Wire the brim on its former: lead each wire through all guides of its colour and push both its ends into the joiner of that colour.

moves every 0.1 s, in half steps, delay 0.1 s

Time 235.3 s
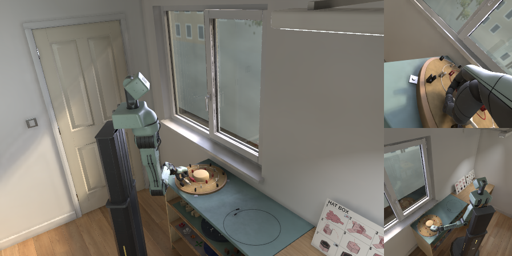C524 R460834758522597510564478573000t522550628i526562629m508554576r487551567e426768642

R518502479
hold
hold
hold
R515506486
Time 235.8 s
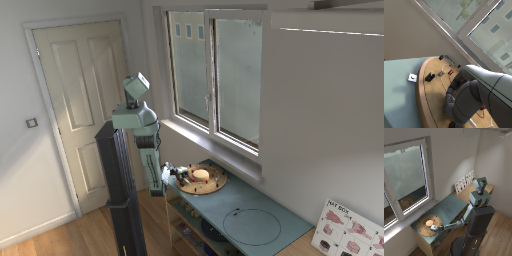C524 R461833757522597510564478573000t523550628i526562629m508554576r487551567e426768641

R516506488
R516504488t504525483
R515502486
R515500486
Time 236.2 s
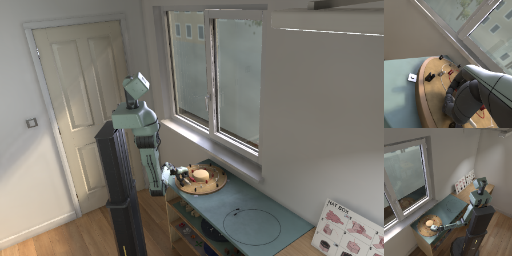C524 R461834757522597510564478573000t523550628i526561629m508554576r487551567e427768641

R513500486
R511500485
R511502485
R511504485
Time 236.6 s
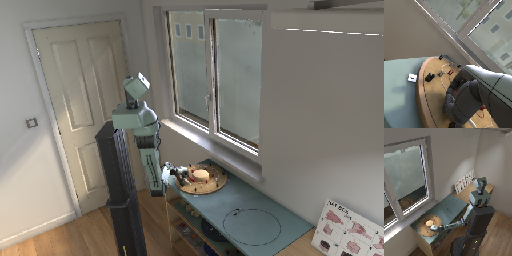C524 R461833757522597510564478573000t523550628i526561629m508554576r487551567e426768641

R511506485
hold
R513506486
R513504486
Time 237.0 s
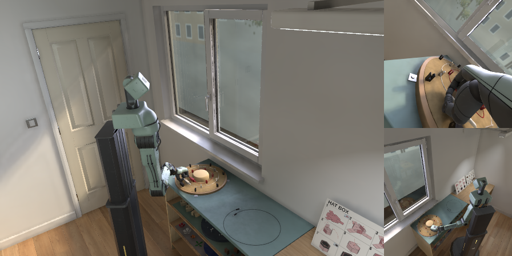C524 R461834757522597510564478573000t523550628i526562629m508554576r487551567e426768641

R513502486
hold
hold
R516504488
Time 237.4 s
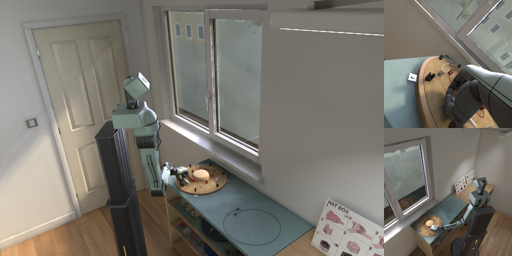C524 R461834757522597510564478573000t523550628i526561629m508554576r487551567e426768641

R518504489
R516500488
R514498488
R511498487
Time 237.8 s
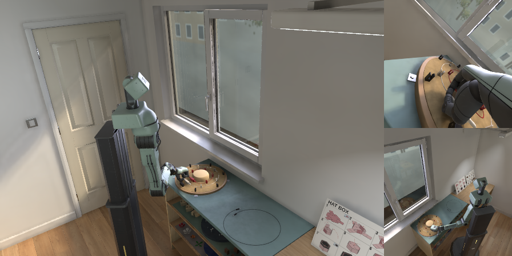C524 R461833757522597510564478573000t524550628i526561629m508554576r487551567e427768641

R509498485
R508500484
R508502484
R509506485
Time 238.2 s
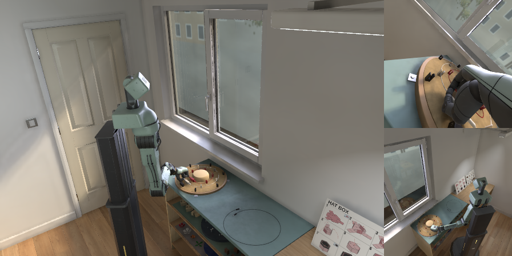C524 R461833757522597510564478573000t523550628i526561629m508554576r487551567e426768641

R511508485
R513508486
R516508488
R511502493
